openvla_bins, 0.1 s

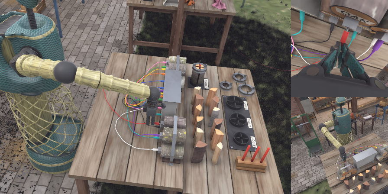R 30 151 1712, -5 73 68, -8 68 -73, 5. Base. Camera 1405, 5 -73 -68

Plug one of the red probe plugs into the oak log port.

130 129 128 128 128 128 1 128 128 128
